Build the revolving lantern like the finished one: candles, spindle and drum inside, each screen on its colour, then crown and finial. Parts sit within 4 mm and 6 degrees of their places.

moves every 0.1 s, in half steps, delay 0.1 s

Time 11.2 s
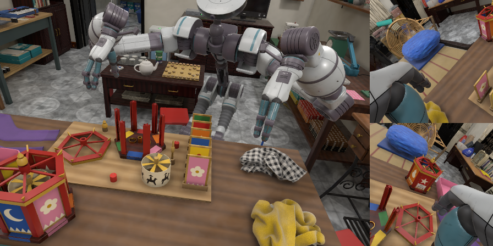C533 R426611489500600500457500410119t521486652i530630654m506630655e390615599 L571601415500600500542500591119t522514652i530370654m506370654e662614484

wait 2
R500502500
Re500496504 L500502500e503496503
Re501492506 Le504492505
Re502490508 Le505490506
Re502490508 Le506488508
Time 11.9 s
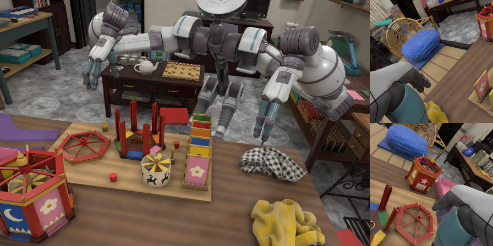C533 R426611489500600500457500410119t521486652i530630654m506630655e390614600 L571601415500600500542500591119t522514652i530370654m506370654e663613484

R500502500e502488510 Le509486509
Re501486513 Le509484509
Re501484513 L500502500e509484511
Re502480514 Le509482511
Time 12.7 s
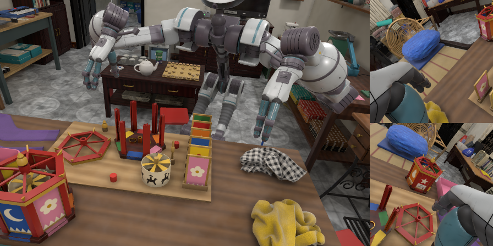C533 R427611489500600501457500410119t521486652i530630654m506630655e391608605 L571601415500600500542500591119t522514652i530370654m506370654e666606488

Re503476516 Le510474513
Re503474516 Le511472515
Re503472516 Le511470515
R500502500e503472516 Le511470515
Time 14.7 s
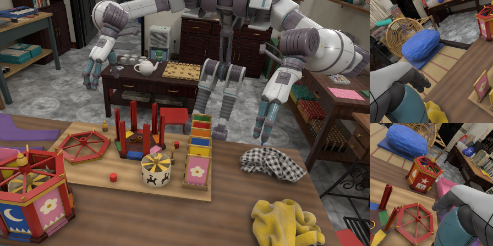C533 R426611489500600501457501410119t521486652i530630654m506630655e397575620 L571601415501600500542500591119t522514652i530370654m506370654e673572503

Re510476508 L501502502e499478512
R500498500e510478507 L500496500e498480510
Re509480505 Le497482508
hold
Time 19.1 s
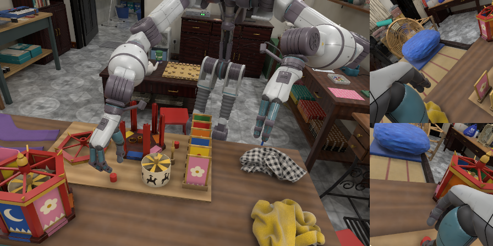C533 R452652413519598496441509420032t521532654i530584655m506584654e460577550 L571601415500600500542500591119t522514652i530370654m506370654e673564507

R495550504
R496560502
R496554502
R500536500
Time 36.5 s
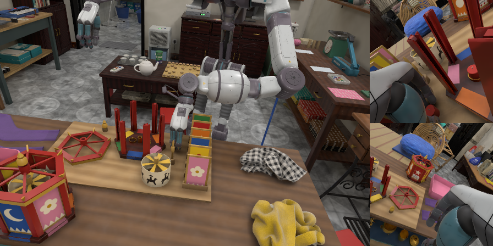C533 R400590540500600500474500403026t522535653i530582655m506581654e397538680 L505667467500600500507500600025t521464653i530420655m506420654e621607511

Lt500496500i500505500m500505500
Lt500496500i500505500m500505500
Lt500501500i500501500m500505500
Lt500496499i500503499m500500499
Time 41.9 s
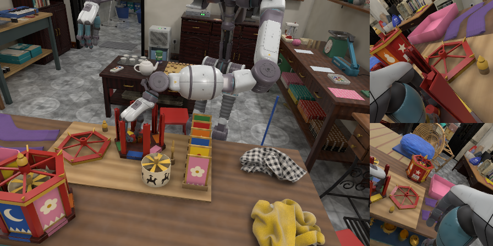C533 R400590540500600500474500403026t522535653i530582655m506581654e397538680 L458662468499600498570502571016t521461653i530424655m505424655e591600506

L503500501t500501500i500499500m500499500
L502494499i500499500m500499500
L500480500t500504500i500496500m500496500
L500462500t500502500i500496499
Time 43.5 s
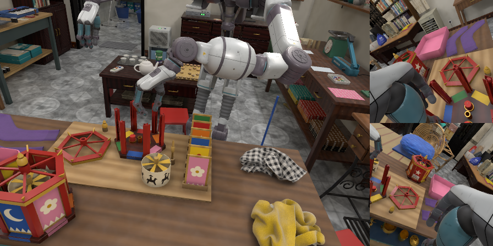C533 R400590540500600500474500403026t522535653i530582655m506581654e397538680 L480622455499600498588501547026t522465653i530418654m505419655e614580494

L590532448502536499500
L562554463502526499500
L531562481
L513546490
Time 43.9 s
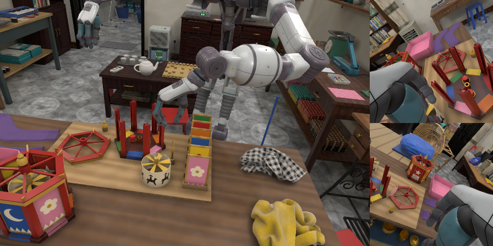C533 R400590540500600500474500403026t522535653i530582655m506581654e397538680 L499627445500600499597500523026t522465653i530418654m505419655e627578494

L502528499500500500500
hold
hold
hold
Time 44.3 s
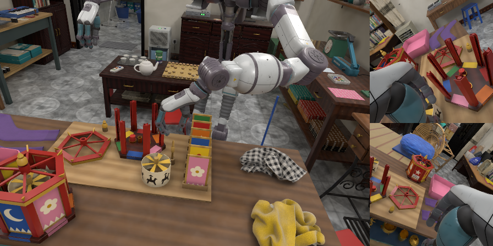C533 R399590540500600500474500403026t522535653i530582655m506581654e397538680 L500633443500600500598500522026t522465653i530418654m505419655e628581495

hold
hold
L504514494m501502500
L510528489t500496501i500504501m501505500
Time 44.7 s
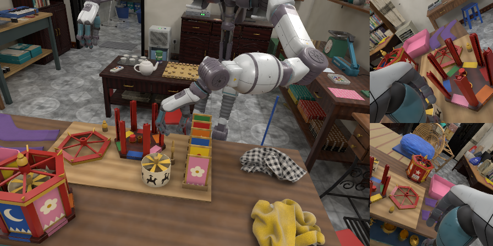C533 R399590540500600500474500403026t522535653i530582655m506581654e397538680 L500633443500600500598500522026t522465653i530418654m505419655e628581495

L511548491m500504500
L505560496i500504500e497516508
L499568498t500496499i500504499m500502499
L499564498t500499500i500501500m500500499
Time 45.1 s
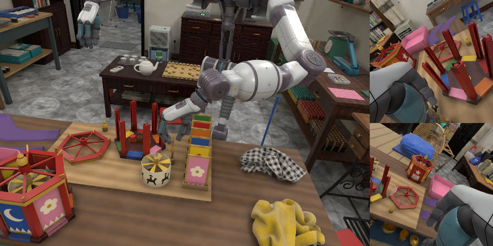C533 R400590540500600500474500403026t522535653i530582655m506581654e397538680 L502644442500600500598500522018t522461654i530423655m506423655e628584497

L500554500
L501542502m500499500
L500520500m500500501
hold
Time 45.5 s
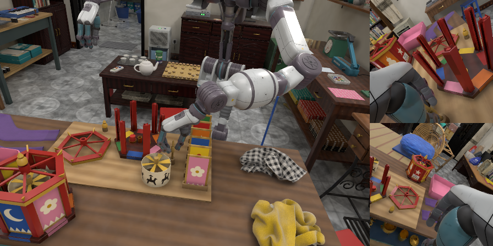C533 R399590540500600500474500403026t522535653i530582655m506581654e397538680 L502653442500600500598500522017t522460654i530423655m506423654e626588499

hold
hold
Lt500495500i500505500m500504500
Lt500494500i500507500m500506500
Lt500494499i500507499m500506499
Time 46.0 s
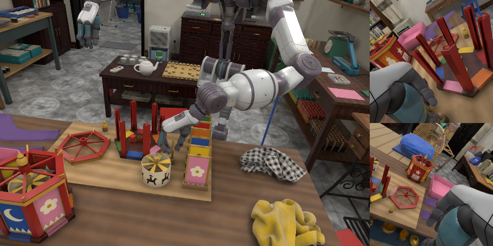C533 R399590540500600500474500403026t522535653i530582655m506581654e397538680 L502654442500600500598500522012t522458654i530426655m506426655e626588499

Lt500494499i500507499m500506499
Lt500499500i500503500m500501500
Lt500495498i500503499m500501499
Lt500490497i500505498m500502499
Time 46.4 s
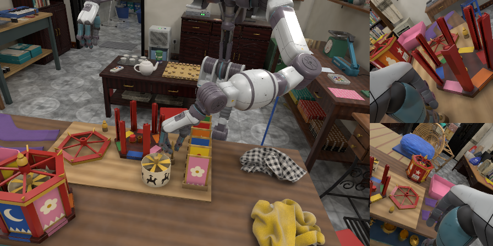C533 R400590540500600500474500403026t522535653i530582655m506581654e397538680 L502654442500600500598500522005t522455654i530431655m506430655e626588499

Lt501487496i500507497m500504498
L500492500t501489496
L500478500m501506498
L499456498
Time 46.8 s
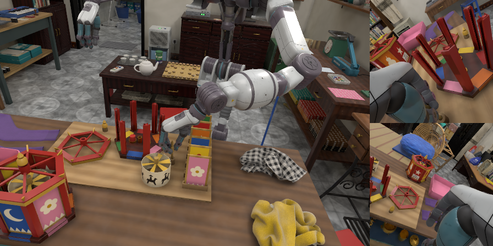C533 R400590540500600500474500403026t522535653i530582655m506581654e397538680 L502653442500600500598500522000t523451652i530434654m505429655e626588499

L500440500t499494498i499502499
L496418502t499495499i499501500m501506497
L494396505e508456479
L476388515502496499500e498454477
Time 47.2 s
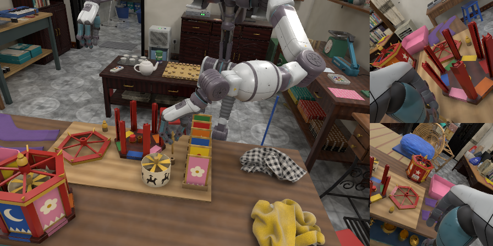C533 R400590540500600500474500403026t522535653i530582655m506581654e397538680 L501639442500600500598500522000t523452653i530435654m506429655e628584497

L451402533502490499500m500505498e477464480
L422438556502484499500t499492497i500502499e454486486
L401472567500480500500t499494498i500501499m501506497e435502492
L389504575500478500500t499493498i500502499m501507497
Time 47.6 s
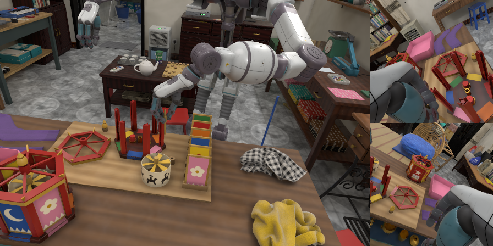C533 R400590540500600500474500403026t522535653i530582655m506581654e397538680 L491622450500600500595500530000t522451652i530435654m505429655e624577493

L387524576500478500500t499492497
L403544567500480500500t499491497i500503499
L427566551498484501500
L457572531498490501500
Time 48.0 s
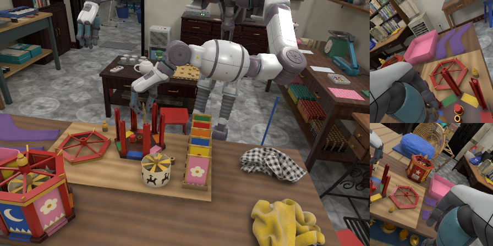C533 R399590540500600500474500403026t522535653i530582655m506581654e397538680 L470628464500600501590499543000t523451652i530435653m505429655e607582494

L482560513m501508496
L496538502e497510508
L502518499t498496499i499500500m501507497
Lm501506497
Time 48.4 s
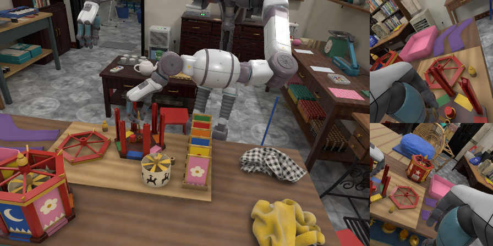C533 R400590540500600500474500403026t522535653i530582655m506581654e397538680 L466639466500600500589500546000t523451652i530435653m505429655e602588498

hold
Lt499494498
L499500498
L499508498501500497500
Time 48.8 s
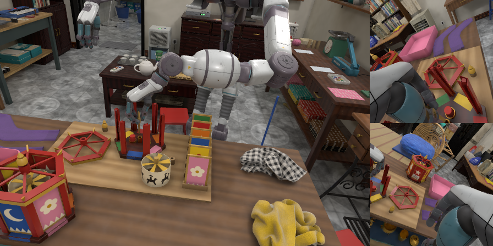C533 R399590540500600500474500403026t522535653i530582655m506581654e397538680 L466639466500600500589500546000t522452653i530434654m506429655e602588498

L498516496502500495500
L498524496502500495500
L499528498
L498532501
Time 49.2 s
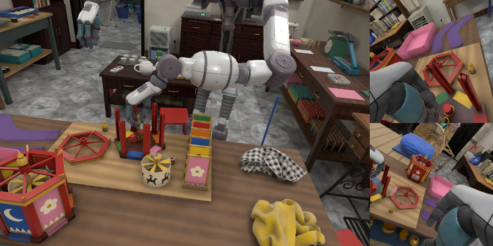C533 R399590540500600500474500403026t522535653i530582655m506581654e397538680 L466642466502600501589497546000t522452653i530434654m506428655e600588498

L500532500
L500528500
L500522500
L500516500t498494498m501507497
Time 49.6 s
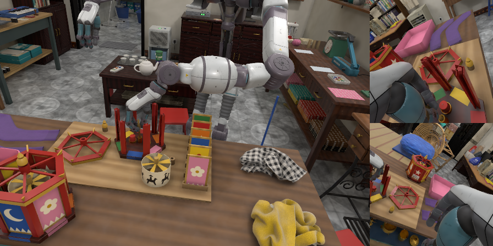C533 R400590540500600500474500403026t522535653i530582655m506581654e397538680 L465648466502600501589497546000t522452653i530435653m506429655e600591499

Lt498493498i500501500m501508497
Lt499491497m500507497
Lt498492497
Lt499491497m500508497
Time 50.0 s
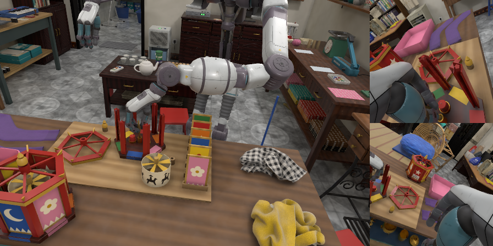C533 R400590540500600500474500403026t522535653i530582655m506581654e397538680 L465649466502600501589497546000t522452653i530435654m505429654e600592500

hold
Lt499496499m501503499
L502500499t500501500i500500499m500499500
Li500499500
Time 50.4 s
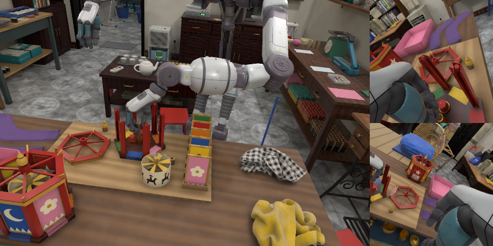C533 R400590540500600500474500403026t522535653i530582655m506581654e397538680 L465649466502600501589497546000t522453653i530435654m505429655e600592500

Lt500501500m500499500
Lt500501500i500498501
L499498498t500502500i500497500m500498499
L499486498t500506500i500492500m500494499
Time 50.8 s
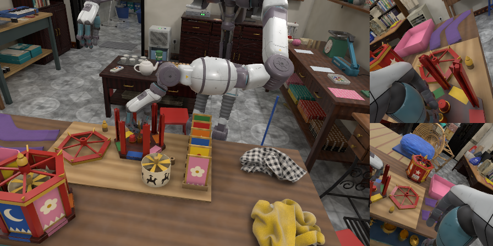C533 R400590540500600500474500403026t522535653i530582655m506581654e397538680 L466649466502600501589497546004t522454653i530433654m505427655e600592500

L500470500t500508500i500487500m501491499
L500440500i500490501m501494500
L500410500i500495501m501499501e503460477
L503388492t499501500e505448472
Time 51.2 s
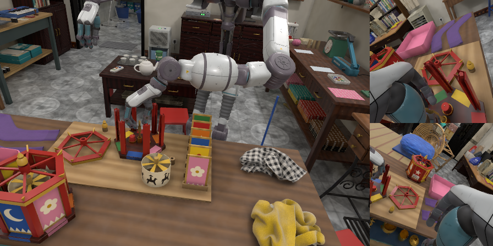C533 R399590540500600500474500403026t522535653i530582655m506581654e397538680 L466641466502600501589498546022t522462653i530421654m506419654e600590499

L508390483e505446473
L523416454
L538446421500500500500
L552484393501500502500
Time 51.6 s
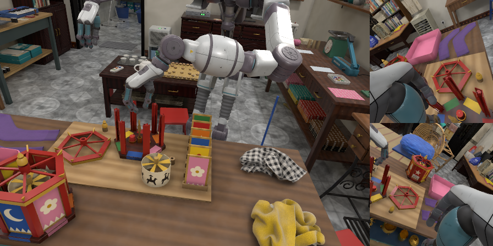C533 R399590540500600500474500403026t522535653i530582655m506581654e397538680 L468621460502600500589498546022t521463653i530420655m506421655e601579493

L558506381
L560518376499500503500
L557524379e517490494
L549542401497498503500e508498498
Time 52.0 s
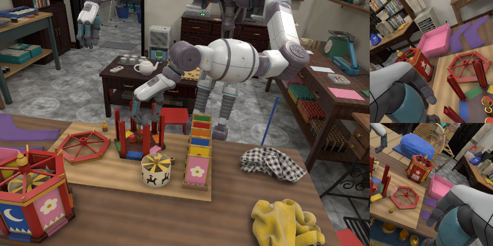C533 R400590540500600500474500403026t522535653i530582655m506581654e397538680 L480622436501600501589499546022t521463653i530420655m506421655e606576492

L536564426e500512504
L520566458
L510556482
L501532497
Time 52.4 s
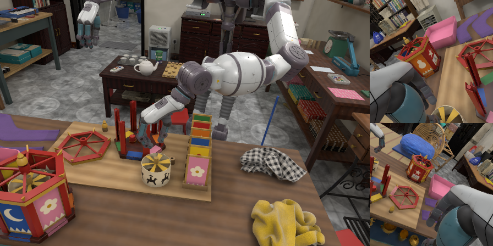C533 R400590540500600500474500403026t522535653i530582655m506581654e397538680 L486634423500600501589500546022t521463653i530420655m506421655e607578492

L498512501
hold
L499502503
hold
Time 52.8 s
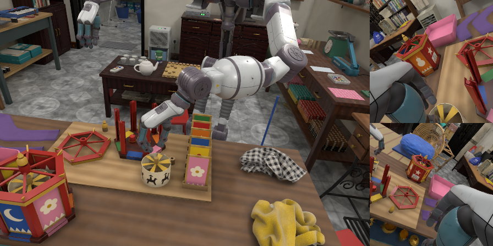C533 R400590540500600500474500403026t522535653i530582655m506581654e397538680 L486636423500600500589500546022t521463653i530420655m506421655e606579493

hold
L505512496i500501500m500501500
L510528493t500498500i500502500
L510552493t501495499i500504499m500502499
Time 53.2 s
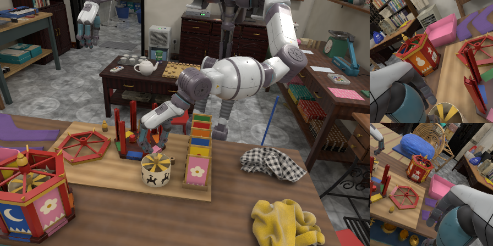C533 R399590540500600500474500403026t522535653i530582655m506581654e397538680 L487638422500600500589500546022t521463653i530421655m506421655e606580493

L506566495t500499500i500501500m500501500
L504560498
L502540499
L502518499
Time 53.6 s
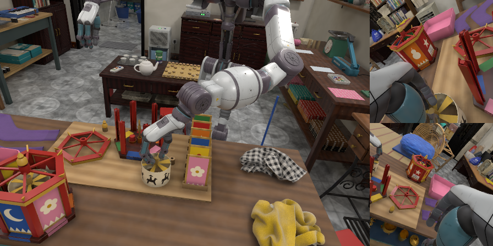C533 R399590540500600500474500403026t522535653i530582655m506581654e397538680 L488649422500600500589500546018t521461653i530423655m506422655e605584495

hold
hold
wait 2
Lt500498500i500504500m500504500
Lt500496500i500505500m500505500
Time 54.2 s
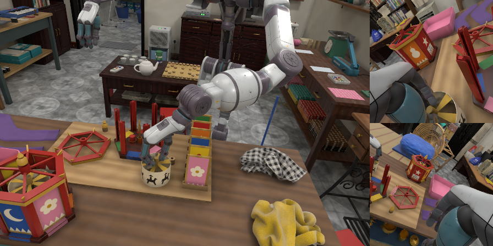C533 R400590540500600500474500403026t522535653i530582655m506581654e397538680 L488651422500600500589500546019t521461653i530423655m506422655e605585496

Li500506500m500505500
Lt500496500i500506500m500505500
Lt500501500i500501500m500505500
Lm500506500
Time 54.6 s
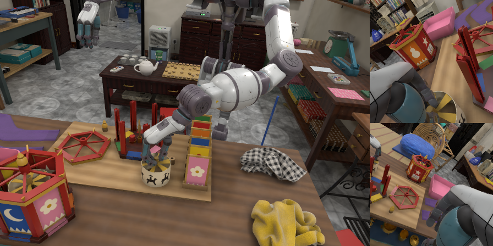C533 R400590540500600500474500403026t522535653i530582655m506581654e397538680 L488651422500600500589500546010t521458653i530428655m506428655e605585496

Lm500506500
Lt501494499i500505499m500500499
Lt501490498i500508498m500500498
Lt500492498i500507498
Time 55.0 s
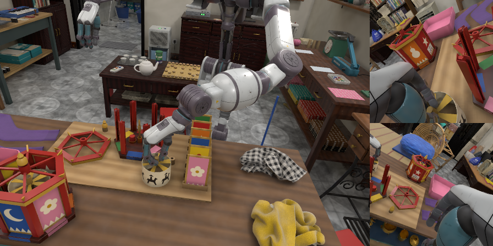C533 R399590540500600500474500403026t522535653i530582655m506581654e397538680 L488651422500600500589500546008t522459653i530429655m506433655e605585496

L500490500t500492498m500502499
L500474500t501491497i499508497
L498440501e511472486
L499404503t502490497i499509497m500503499e517458479
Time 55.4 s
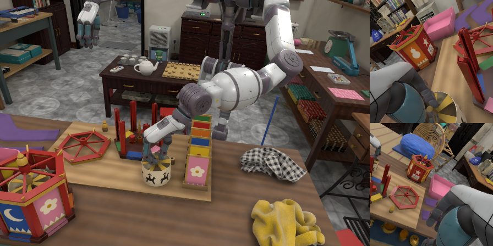C533 R399590540500600500474500403026t522535653i530582655m506581654e397538680 L488649422500600500589500546006t521457653i530430655m506433654e605585496

L497372508t502489497e518448476
L493360514t502488497i500510497e513446476
L486358526t502486496i500511496e508444479
L478364543e502448479
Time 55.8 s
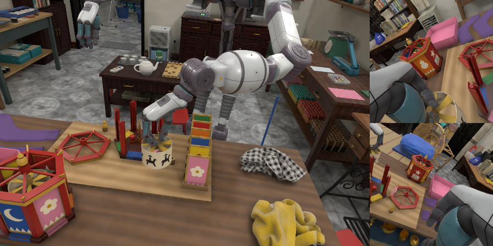C533 R400590540500600500474500403026t522535653i530582655m506581654e397538680 L488626423499600499589501546005t521457653i530430655m506433654e609575491

L466380566e497456484
L455404589t503486496
L445438611
L438474623
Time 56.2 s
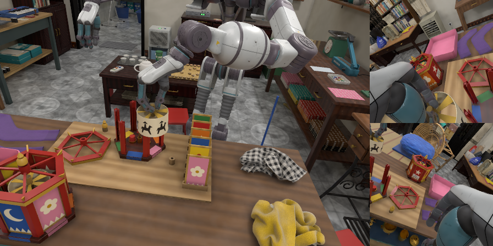C533 R400590540500600500474500403026t522535653i530582655m506581654e397538680 L482602435500600499588501547005t521457653i530430655m506433654e609567488

L440522622
L443562610502502499500
L457596584e478548519
L471614553
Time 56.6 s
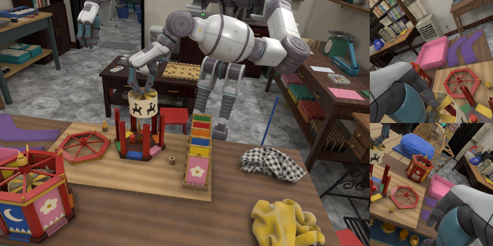C533 R399590540500600500474500403026t522535653i530582655m506581654e397538680 L470603459500600499589500546005t521456653i530430655m506433654e604571490

L488606526
L496582511
L499544503
hold
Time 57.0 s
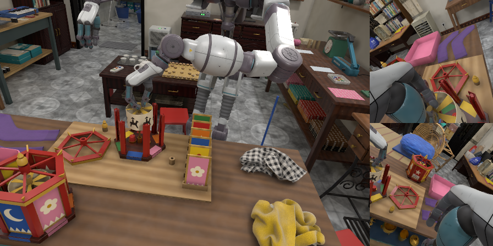C533 R400590540500600500474500403026t522535653i530582655m506581654e397538680 L466624466500600500589500546005t521456653i530430655m506433654e602581494

hold
hold
hold
L502508499497500503500
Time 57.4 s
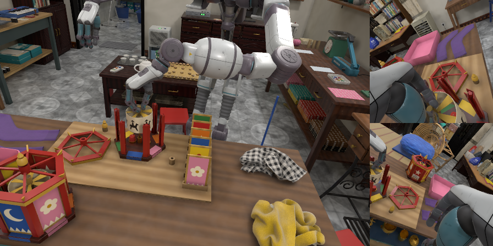C533 R399590540500600500474500403026t522535653i530582655m506581654e397538680 L466626466500600500589500546005t521456653i530430655m506433654e602582495

L503514497497500508500
L504522498497500508500
L503524497
L502528499
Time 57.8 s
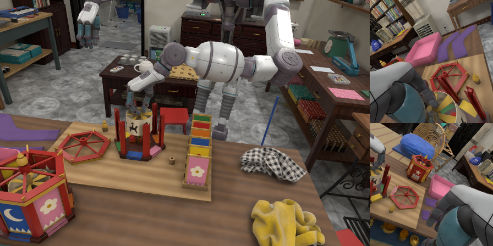C533 R400590540500600500474500403026t522535653i530582655m506581654e397538680 L466629466496600498589505546005t521456653i530430655m506433654e604584496

L500530500
L498526501t504486496i499512496m500502500
L500520500e500502500
L500514500
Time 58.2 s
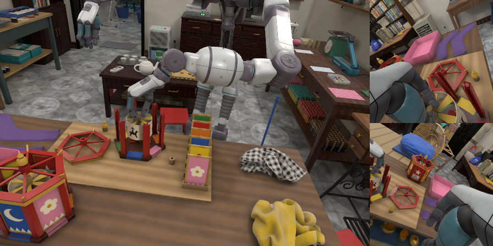C533 R399590540500600500474500403026t522535653i530582655m506581654e397538680 L466634466496600498589505546005t521456653i531430655m506433654e605587497

hold
hold
hold
L500502500t503490497i499509496m500501499
L500500500t501497499i500503499
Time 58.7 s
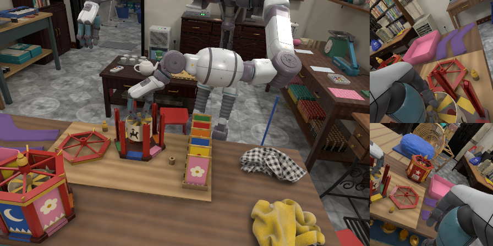C533 R400590540500600500474500403026t522535653i530582655m506581654e397538680 L466635466495600498589505546004t521456653i531430655m506434654e605587497

Lt500501500i500499500m500499500
hold
L500498500i500499500m500499500
L500494500t500501500m500498500
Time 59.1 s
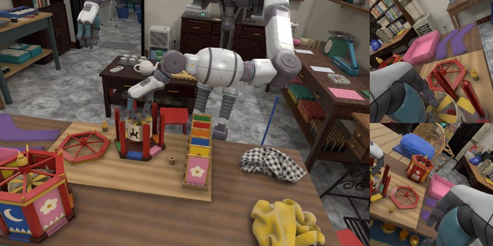C533 R400590540500600500474500403026t522535653i530582655m506581654e397538680 L466635466496600498589505546007t521458653i531428655m506433654e605587497

L500480500t500503500i500497500m500496500
L501462497t500507500i500492499m500490500
L505436496500498500500t500507500i499492499m500489500
L511422491502494499500t500504500i499496499m500493500
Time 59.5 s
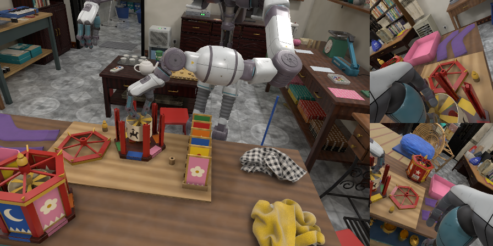C533 R399590540500600500474500403026t522535653i530582655m506581654e397538680 L466631466495600498589505546015t521461653i531424655m506428654e605586496

L534434469502482499500t501500500i499500500
L560458444501470497500t500498500e537478490
L585486421501458497500e552486494
L598490407501450497500e556490497
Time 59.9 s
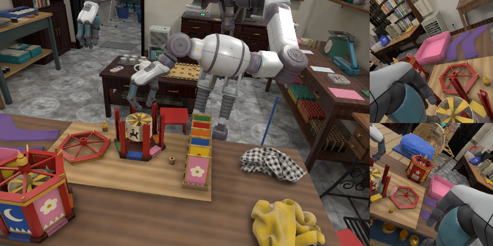C533 R399590540500600500474500403026t522535653i530582655m506581654e397538680 L472619460496600498583504556023t521464653i530421654m506421654e609581494

L606496401502444499500e555494499
L606498401501444497500e548492500
L606496401501446497500e542490501
L604496402503446497500e533488500
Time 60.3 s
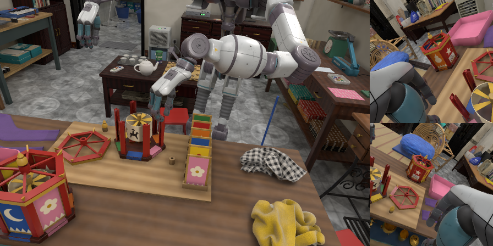C533 R400590540500600500474500403026t522535653i530582655m506581654e397538680 L493618441498600498557503582022t521463653i529421654m506421654e620579493

L604498401503446497500e527490501
L601500403501448497500e520490500
L582508420501456497500e513494500
L562522443499468498500e507502501
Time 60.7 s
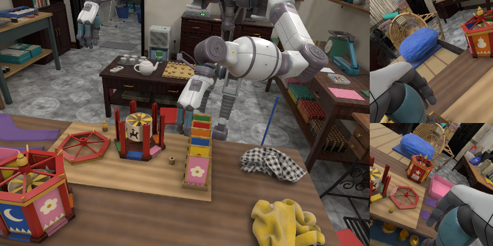C533 R400590540500600500474500403026t522535653i530582655m506581654e397538680 L514617421499600500524500597022t521463653i529421654m506421654e626577493

L532536470499482498500e502510504
L512540488
L499526498
hold
